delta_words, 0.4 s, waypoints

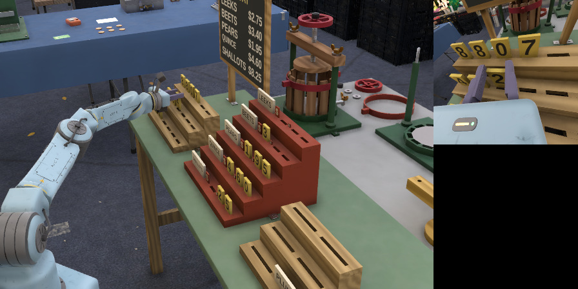R -154 761 1760, 82 6 57, 57 0 -82, 33. Base. Camera 893, -1 48 88, 100 3 0

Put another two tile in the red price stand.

R right 22 up 39 near 47 close 33 B500500500
